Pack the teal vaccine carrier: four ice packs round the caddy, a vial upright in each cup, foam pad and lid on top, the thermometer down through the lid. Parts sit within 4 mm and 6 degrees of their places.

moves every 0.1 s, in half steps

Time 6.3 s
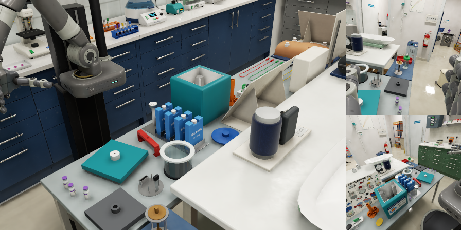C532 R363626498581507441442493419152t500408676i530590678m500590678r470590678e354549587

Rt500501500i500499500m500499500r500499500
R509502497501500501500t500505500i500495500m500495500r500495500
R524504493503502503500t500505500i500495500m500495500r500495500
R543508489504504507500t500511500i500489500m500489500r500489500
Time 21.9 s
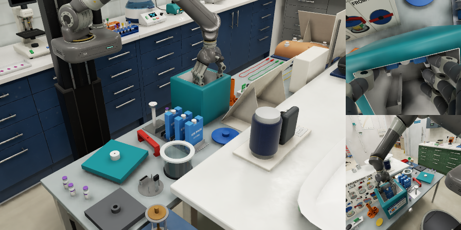C532 R537671604501600500410500457079t500444676i530551679m500546677r470546678e462539590

R499448499t500493499i500506499m500512500r500512500
R494434497t500498499i500504499m500509500r500509500e473464495
R485438487t500498500i500505499m500508500r500508500
R473452476i500503500
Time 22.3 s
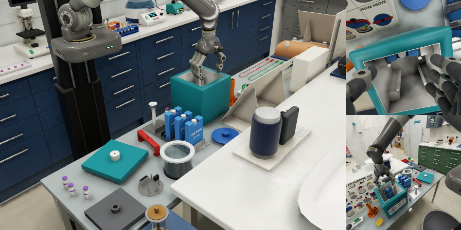C532 R535658602501600500410501457093t500440675i530557678m500556678r470556678e456532589

R461472463
R448488450500498500500
R434502438
R424508431501498501500e454476464
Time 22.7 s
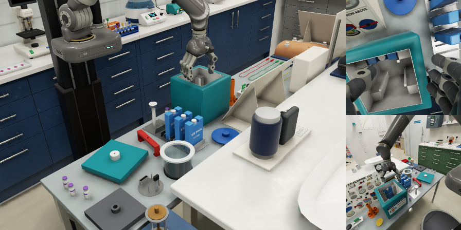C532 R522656591501600500410501456096t500439676i530558678m500558678r470558678e447524585

R422512428e452480460
R423512427499498501500e452480465
R424514428499498501500
R427518434
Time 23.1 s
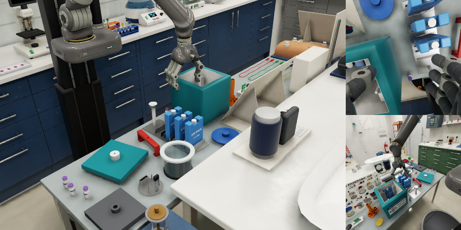C532 R505659575501600500411501454096t500439676i530558678m500558678r470558678e436520577

R436532440
R445546450501498501500
R454552458
R462548464
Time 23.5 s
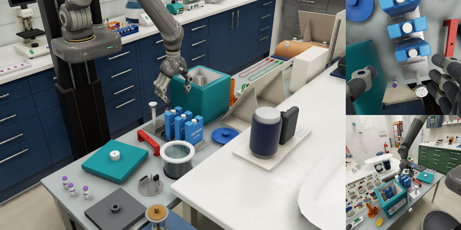C532 R493669565500600501412501453096t500439676i530558678m500558678r470558678e433521571

R473536476
R482524484
R490512493
hold
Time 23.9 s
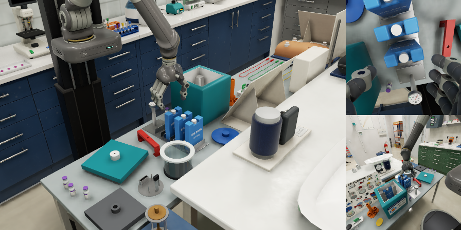C532 R490673561500600500411500453096t500439676i530558678m500558678r470558678e433524568

R499500499
hold
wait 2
R500510500e504508493
R500524500e511516492
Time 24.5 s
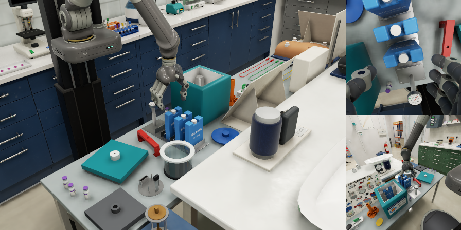C532 R490674561500600500411500454096t500439676i530558678m500558678r470558678e434524567

R501534499e520522492
R500538500e523524492
R500534500e520522495
R500528500t500506500i500496500m500495500r500496500e517518497
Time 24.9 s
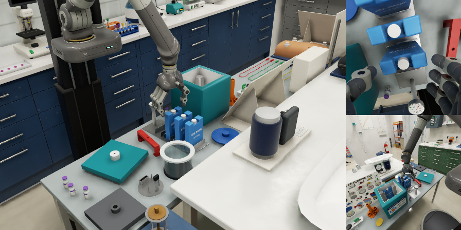C532 R490682561500600501411500454096t500439676i530558678m500558678r470558678e438529566

R500518500t500513500i500488500m500487500r500488500e511510500
R500510500i500488500r500488500e506506500
Rt500504500i500498500m500498500r500498500e503502500
Rt500513499i500495500m500497500r500497500
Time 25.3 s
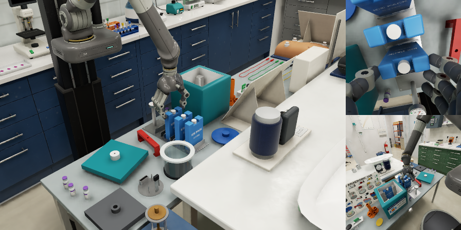C532 R490685561500600500411500454078t500446676i530552678m500547678r470548678e439531565

Rt500525496i500488499m500492499r500491499
Rt500532494i500483498m500486499r500486499
Rt500526495i500481498m500490499r500490499
Rt500524496i500475498m500489499r500490499
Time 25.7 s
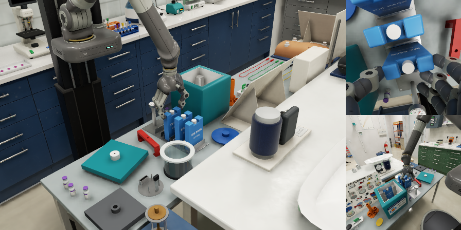C532 R490685561500600500411500453062t500455675i530558678m500540677r470538677e440531565

Rt500516498i500477499m500493500r500496500
Rt500510499i500480499m500497500r500501500
R500492500t500505500i500483500m500503501r500507501
R500476500t500504500i500485500m500504501r500508501
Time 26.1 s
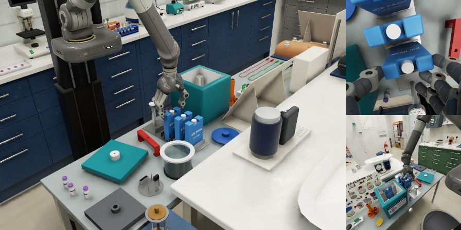C532 R490684561500600500411500454062t500454676i530557678m500539678r470536677e439530566

R500454500t500503500i500486500m500505501r500506501
R501434501t500503499i500487499r500504500e463460511
R506416509500496500500t500503499i500488499e456454518
R513404519500488500500t500505499i500488499m500499499r500501500e454452525
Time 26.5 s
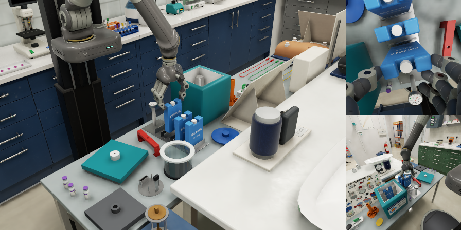C532 R491671562501600500412500453070t500450676i530554678m500544679r470543678e432522568

R518398527500480500500t500509499i500485499m500497499r500499500e456452529
R521396530500478500500t500513499i500484499m500495499r500496500e460456533
R524396530500478500500i500484499e463462533
R524396530501478501500i500485499
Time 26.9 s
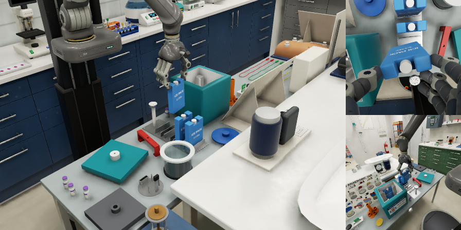C532 R495649568501600499420500439066t500451676i530554678m500540678r470540678e422512576

R524404533501476501500t500511499i500487499m500499500r500500499
R526418536500472500500t500508499m500501500r500502500
R535438547500466500500t500507499i500488499
R545456560501458501500t500506499m500502500r500503500
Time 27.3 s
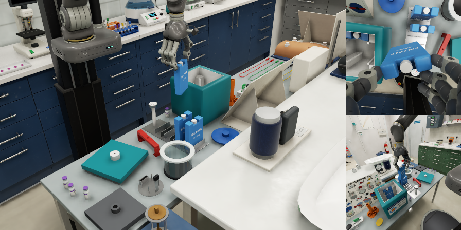C532 R501631576501600500435500424067t500451676i530554678m500541678r470541677e418507583

R550472568501450501500i500489499r500502500
R551484573500448500500t500507499i500488499m500501500r500501500e535518496
R551488573500448500500t500509499i500485499m500499500r500499500
R551488573500446500500t500510499i500484499m500498500r500498500
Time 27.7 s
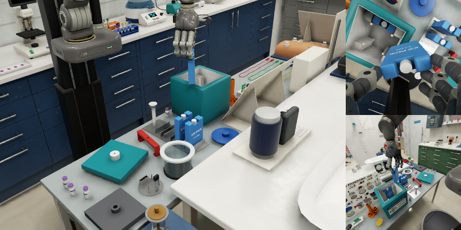C532 R513627592500600500470500405068t500450676i530554678m500542678r470542677e426510583

R551490573500446500500
R553490574501448499500i500487499
R551490573501448499500
R549490570500450497500e548530509
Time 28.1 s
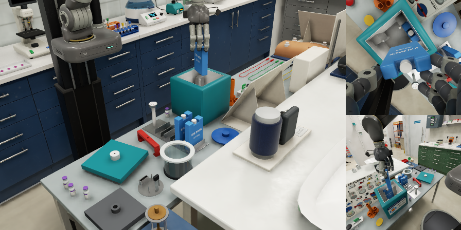C532 R524625608500600500511500401067t500450676i530554678m500541678r470541678e437516585

R546498564500454497500t500509499i500488499r500501500
R539508554501460499500t500508499m500501500
R528518540500470500500
R518522524500482497500
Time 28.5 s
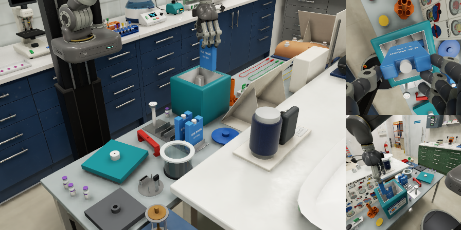C532 R533627620499600500540500408067t500450676i530554678m500541678r470541677e447523587

R508516514500490497500
Rt500509499m500499500
hold
hold
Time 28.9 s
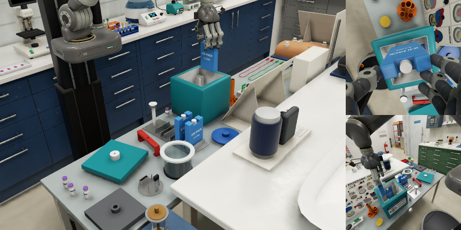C532 R535629622500600500544500410067t500450676i530554678m500541678r470541677e449525587

hold
R500508500
R501520501500502500500
R500532503
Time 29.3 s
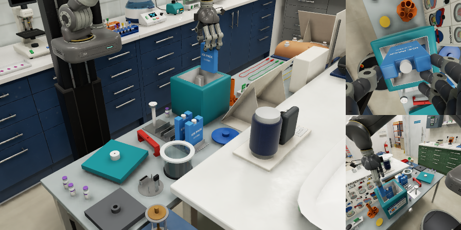C532 R535632622500600500544500410067t500450676i530554678m500541678r470541677e450525587

R503536503501502499500
R501538501
R500536500
R499536501e514520492
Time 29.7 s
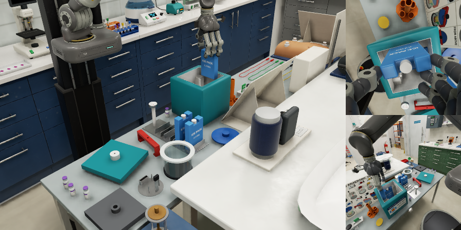C532 R535640622500600500543500410067t500450676i530554678m500541678r470541677e453529587

R499536501
R500542500
R500552500
R499564501
